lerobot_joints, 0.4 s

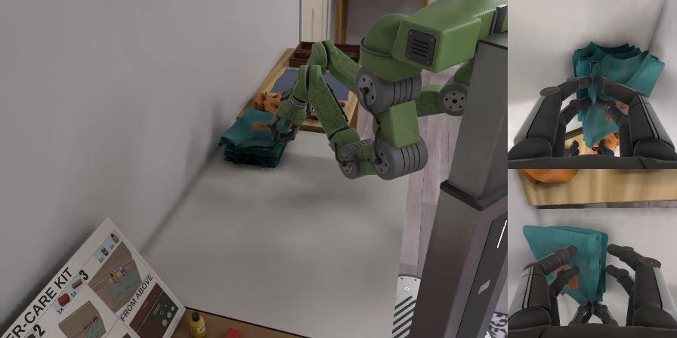R joints -22 19 35 66 150 118 -53, 615 63 110, 30 30 -90, -72 -55 -42, 43, tips 18 -30 147, 18 30 147, -18 30 146, -18 -29 146. L joints -10 -24 68 77 28 -126 -93, 525 189 100, 37 22 -90, 70 57 42, 0, tips 19 9 144, 18 -7 143, -18 -7 143, -18 9 144. Torso joints 643. Base. Camera -579 984 916, 70 -43 -57, -56 -83 -5
{"right_j1.pos": -21.9, "right_j2.pos": 18.5, "right_j3.pos": 34.9, "right_j4.pos": 66.3, "right_j5.pos": 149.8, "right_j6.pos": 118.5, "right_j7.pos": -53.5, "right_grip.pos": 34, "right_thumb_x.pos": 18.2, "right_thumb_y.pos": -29.6, "right_thumb_z.pos": 146.5, "right_index_x.pos": 18.4, "right_index_y.pos": 29.5, "right_index_z.pos": 146.5, "right_middle_x.pos": -18.4, "right_middle_y.pos": 29.5, "right_middle_z.pos": 146.3, "right_ring_x.pos": -18.4, "right_ring_y.pos": -29.4, "right_ring_z.pos": 146.4, "left_j1.pos": -10.4, "left_j2.pos": -23.6, "left_j3.pos": 68.2, "left_j4.pos": 76.6, "left_j5.pos": 27.7, "left_j6.pos": -126.0, "left_j7.pos": -92.9, "left_grip.pos": 0, "left_thumb_x.pos": 18.7, "left_thumb_y.pos": 8.8, "left_thumb_z.pos": 144.2, "left_index_x.pos": 18.4, "left_index_y.pos": -6.8, "left_index_z.pos": 143.3, "left_middle_x.pos": -18.4, "left_middle_y.pos": -6.8, "left_middle_z.pos": 143.4, "left_ring_x.pos": -18.4, "left_ring_y.pos": 8.9, "left_ring_z.pos": 143.8, "t1.pos": 643.2, "forward.pos": 0.0, "left.pos": 0.0, "turn_left.pos": 0.0}

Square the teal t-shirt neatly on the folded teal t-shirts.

{"right_j1.pos": -22.0, "right_j2.pos": 19.7, "right_j3.pos": 36.6, "right_j4.pos": 65.6, "right_j5.pos": 147.9, "right_j6.pos": 121.7, "right_j7.pos": -54.9, "right_grip.pos": 44, "right_thumb_x.pos": 18.2, "right_thumb_y.pos": -34.4, "right_thumb_z.pos": 146.5, "right_index_x.pos": 18.4, "right_index_y.pos": 35.0, "right_index_z.pos": 146.5, "right_middle_x.pos": -18.4, "right_middle_y.pos": 34.9, "right_middle_z.pos": 146.3, "right_ring_x.pos": -18.4, "right_ring_y.pos": -34.2, "right_ring_z.pos": 146.4, "left_j1.pos": -10.4, "left_j2.pos": -23.6, "left_j3.pos": 68.2, "left_j4.pos": 76.6, "left_j5.pos": 27.7, "left_j6.pos": -126.0, "left_j7.pos": -92.9, "left_grip.pos": 0, "left_thumb_x.pos": 18.6, "left_thumb_y.pos": -19.3, "left_thumb_z.pos": 125.8, "left_index_x.pos": 18.4, "left_index_y.pos": 31.3, "left_index_z.pos": 114.9, "left_middle_x.pos": -18.4, "left_middle_y.pos": 31.3, "left_middle_z.pos": 114.3, "left_ring_x.pos": -18.4, "left_ring_y.pos": -30.2, "left_ring_z.pos": 115.3, "t1.pos": 643.2, "forward.pos": 0.1, "left.pos": 0.0, "turn_left.pos": 0.0}
